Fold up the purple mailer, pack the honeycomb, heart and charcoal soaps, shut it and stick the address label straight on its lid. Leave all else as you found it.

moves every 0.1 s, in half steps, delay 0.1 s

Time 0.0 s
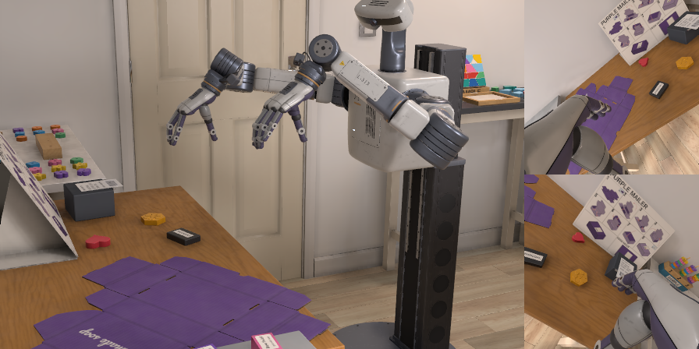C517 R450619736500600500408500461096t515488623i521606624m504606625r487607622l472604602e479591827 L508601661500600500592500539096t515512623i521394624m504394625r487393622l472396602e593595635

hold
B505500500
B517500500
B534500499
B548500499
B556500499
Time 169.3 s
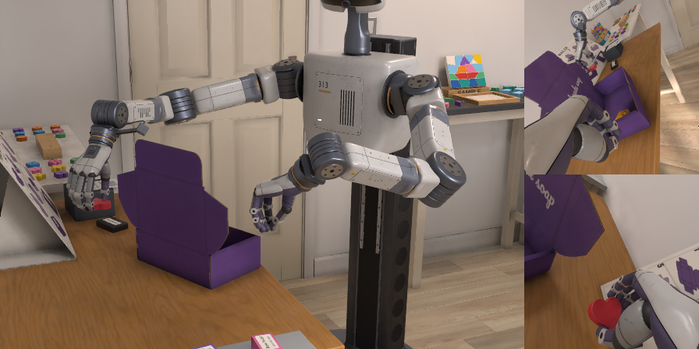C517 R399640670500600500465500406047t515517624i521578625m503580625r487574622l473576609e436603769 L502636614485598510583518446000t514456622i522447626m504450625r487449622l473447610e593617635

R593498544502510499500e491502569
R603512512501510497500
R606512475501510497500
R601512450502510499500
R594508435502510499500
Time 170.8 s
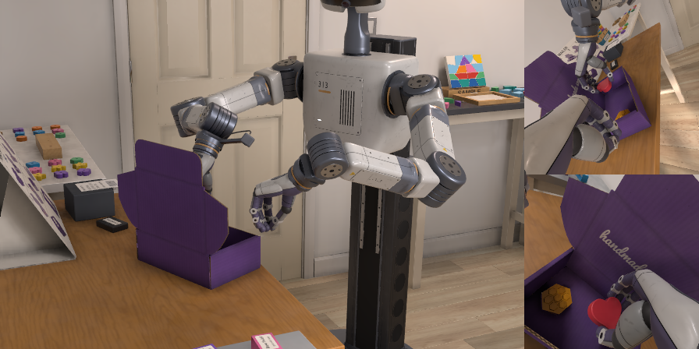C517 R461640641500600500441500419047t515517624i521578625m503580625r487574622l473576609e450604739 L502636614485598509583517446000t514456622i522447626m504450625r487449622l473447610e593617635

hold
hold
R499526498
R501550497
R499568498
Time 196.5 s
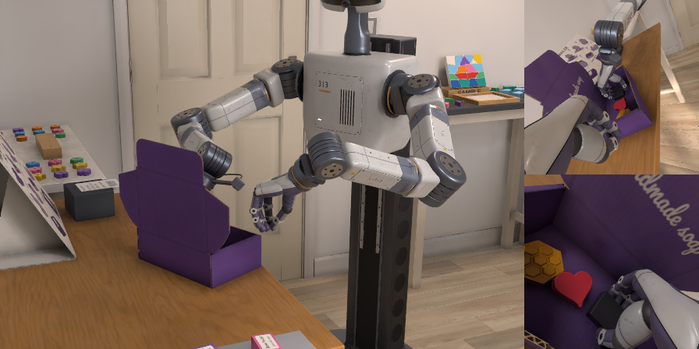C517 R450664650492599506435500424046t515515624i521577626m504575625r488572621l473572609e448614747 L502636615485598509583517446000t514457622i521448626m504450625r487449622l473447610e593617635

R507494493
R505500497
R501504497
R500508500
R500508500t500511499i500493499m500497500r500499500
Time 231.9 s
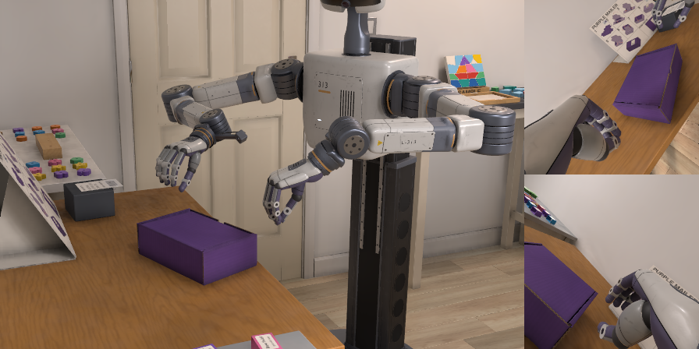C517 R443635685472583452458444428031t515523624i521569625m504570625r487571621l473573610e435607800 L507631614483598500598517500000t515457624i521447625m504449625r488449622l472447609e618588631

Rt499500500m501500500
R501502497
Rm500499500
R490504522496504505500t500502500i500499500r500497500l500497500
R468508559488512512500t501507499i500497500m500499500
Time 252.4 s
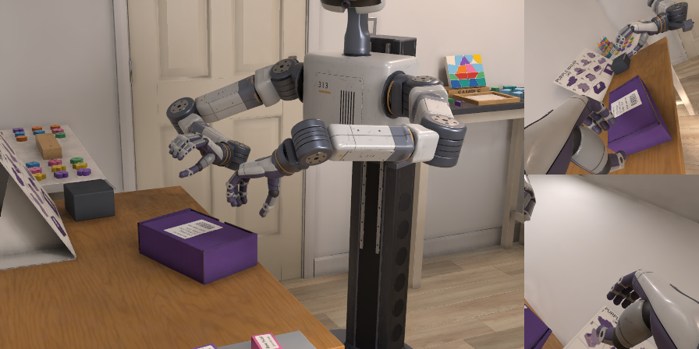C517 R447624689434534433492408461041t515519625i521575625m504575625r488576622l473578610e439618802 L492626617479597515578526443041t515481624i521425625m504425625r488424622l472423609e591594629

hold
hold
hold
hold
hold
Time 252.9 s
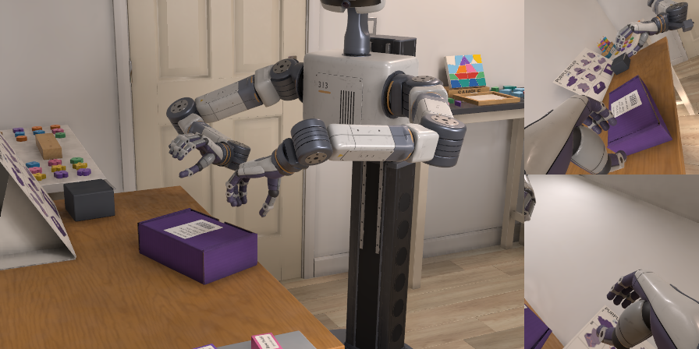C517 R447624689434534433492408461041t515519625i521575625m504575625r488576622l473578610e439618802 L492626617479597515578526443041t515481624i521425625m504425625r488424622l472423609e591594629

done
